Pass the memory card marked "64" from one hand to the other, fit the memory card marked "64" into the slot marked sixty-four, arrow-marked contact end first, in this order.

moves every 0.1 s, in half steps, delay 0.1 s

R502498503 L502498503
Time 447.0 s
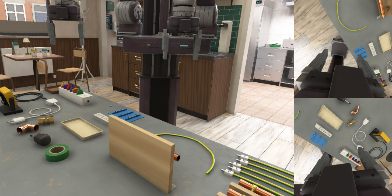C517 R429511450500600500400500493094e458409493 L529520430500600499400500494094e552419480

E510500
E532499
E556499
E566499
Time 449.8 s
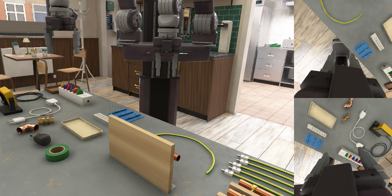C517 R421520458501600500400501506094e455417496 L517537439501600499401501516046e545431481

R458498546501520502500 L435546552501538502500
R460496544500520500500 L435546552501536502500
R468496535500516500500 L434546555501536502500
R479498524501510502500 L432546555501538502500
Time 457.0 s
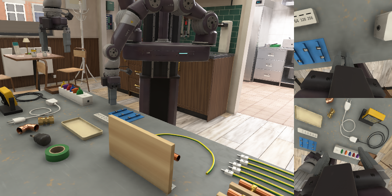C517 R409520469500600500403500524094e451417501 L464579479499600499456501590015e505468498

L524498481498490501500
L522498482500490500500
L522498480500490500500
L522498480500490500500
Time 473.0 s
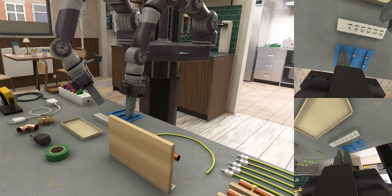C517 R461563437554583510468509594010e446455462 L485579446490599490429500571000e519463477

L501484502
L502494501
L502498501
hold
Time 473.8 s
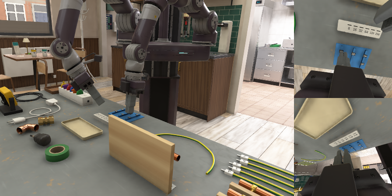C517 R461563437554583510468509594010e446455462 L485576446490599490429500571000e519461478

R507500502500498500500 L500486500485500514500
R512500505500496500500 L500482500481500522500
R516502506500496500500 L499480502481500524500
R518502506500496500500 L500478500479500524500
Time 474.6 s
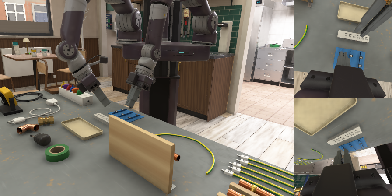C517 R467564438554583513464509593010e448456460 L485569446462585464430499571000e523454482

R520502507502496499500 L500476500476508525500
R520504507499496498500 L501478502478510525500
R520504505499496498500 L501480502477514523500
R520502505500496500500 L501484502476518521500
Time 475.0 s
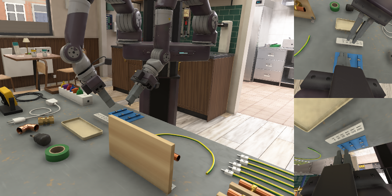C517 R471566439555582515461509592010e451456459 L484564446445569453435499576000e525455482

R520502505500496500500 L501486502478522520500
R520502505499496498500 L501486502480524518500
R520504505499496498500 L501486504481524515500
R516502506 L503490503483522513500
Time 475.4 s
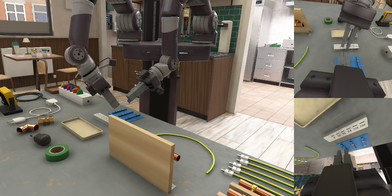C517 R475567440555582517458509590010e453457458 L484561446429553454448505585000e529460477

R514500505500498500500 L503492503486518510500
R509500504500498500500 L501496504493510506500
L501498504
hold
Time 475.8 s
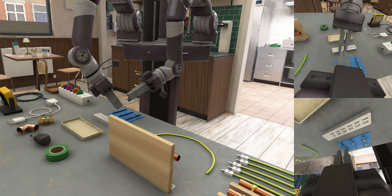C517 R477567441555582518457509590010e455458457 L484560446422545458457509590000e533464474

Le527506530
hold
Le527506530
hold
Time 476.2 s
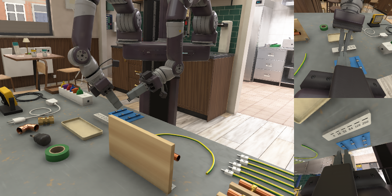C517 R477567441555582518457509590010e455458457 L484560446422545458457509590000e533465474

hold
R508494506
R516492512498500501500
R518488514
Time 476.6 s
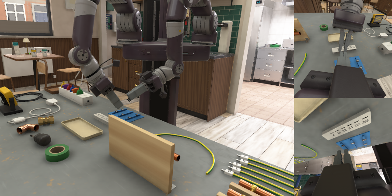C517 R478567441555582518457509590010e455457457 L484560446422545458457509590000e533465474

R520484513
R520484511
R515488509
R510490508
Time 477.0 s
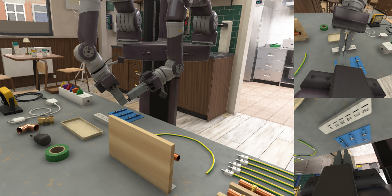C517 R482564444554582517457510590010e458454459 L485560446422545458457509590000e533465474

R510492506
hold
R505496503
hold
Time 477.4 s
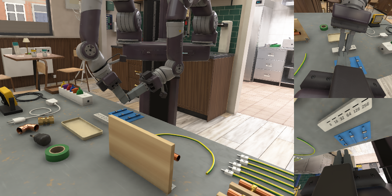C517 R483563444554582518457509590010e459452459 L484560446422545458457509590000e533465474

hold
hold
R501498502500500500490
hold
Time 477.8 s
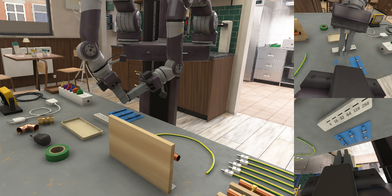C517 R483563444555582518457509590010e459452459 L484560446422545458457509590000e533465474

hold
hold
hold
hold
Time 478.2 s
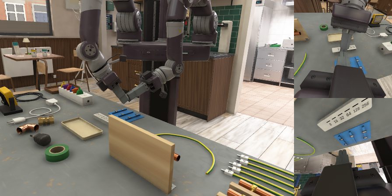C517 R483563444555582518457509590000e459452459 L484560446422545458457509590000e533465474

L502498501500500500528
hold
hold
hold
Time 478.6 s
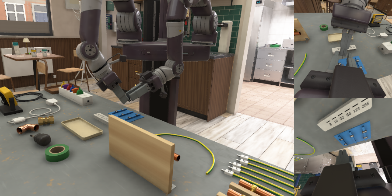C517 R483563444555582518457509590000e459452459 L485560446422546458457509590028e533464473

L505496503
L510494506
R501500502 L513490509
R500500500 L517488510
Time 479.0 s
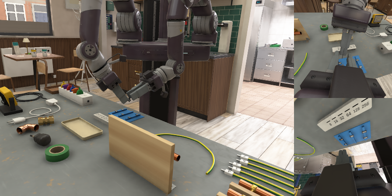C517 R483563444555582518457509590000e459452459 L486559447422546458457509590028e533464473

R496502499497496503500 L519496509501500496500
R489504499494490508500 L517508510505500488500
R482506496489482513500 L512516507508498483500
R476508494487476520500 L507522502508498481500
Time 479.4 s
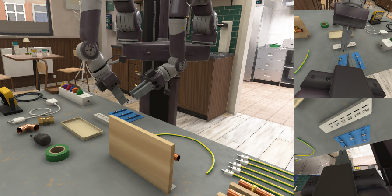C517 R481564444551584518452511587000e459452459 L489559448424551459457509590028e535461474

R472508495485474522500 L502518501507498486500
R473508493485474522500 L502508501
R473508493483472523500 L502500501
R473508493483474523500
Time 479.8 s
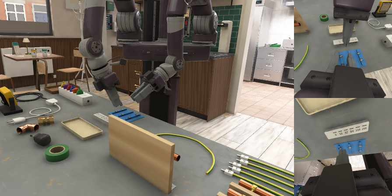C517 R475566442533593516434511574000e462450459 L489563448429558460457509590028e533460475

R471508493485474522500
R473508493485472522500
R473508491485472522500
R473506493485474522500
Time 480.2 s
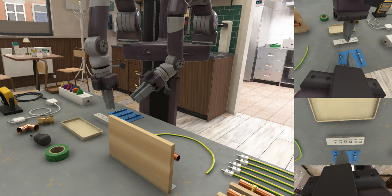C517 R469569439515598509419507558000e465448460 L489563448429558460457509590028e533460475

R475506492485476521500
R482504494488480516500
R489502497492462510500
R496500501495428505500
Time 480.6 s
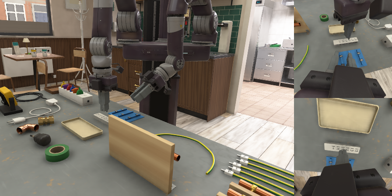C517 R464570437502600501409501541000e467448460 L489563448429558460457509590028e533460475

R501498502499402502500
R501498502500392500500
R501498502500392500500
R501498502500394500500
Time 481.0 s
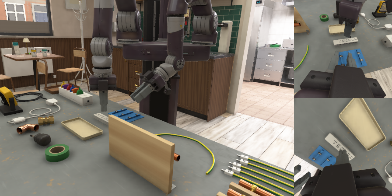C517 R463570437500600500405500470000e467448460 L489563448429558460457509590028e533460475

R503502503500416500500
R503508503500460500500
R501510502
hold
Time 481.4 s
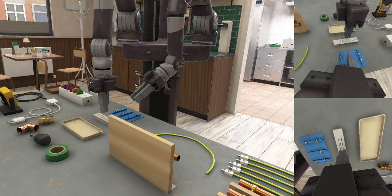C517 R463572437500600500430500429000e467449460 L489563448429558460457509590028e533460475

hold
hold
hold
hold
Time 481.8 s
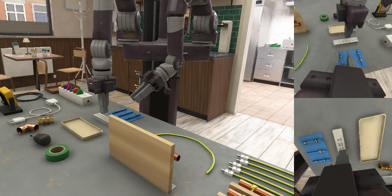C517 R463572437500600500430500429000e467449459 L489563448429558460457509590028e533460475

R502498501
hold
hold
R501504502
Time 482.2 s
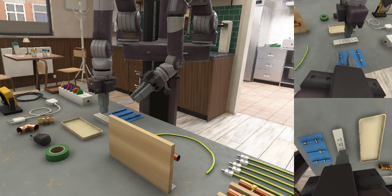C517 R463572437500600500430500429000e467449459 L489563448429558460457509590028e533460475

R501510504
R501510502
R501508502
hold
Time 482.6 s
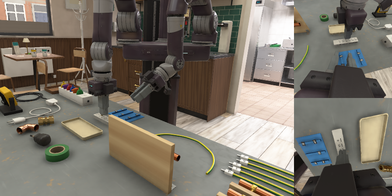C517 R463574437500600500430500429000e466451459 L489563448429558460457509590028e533460475

R501502504
hold
hold
hold
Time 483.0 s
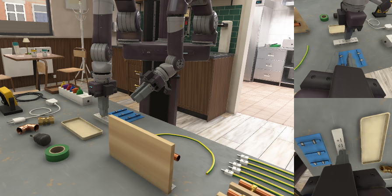C517 R463575437500600500430500429000e466452458 L489563448429558460457509590028e533460475

hold
hold
R500498500499500502500
R500500500
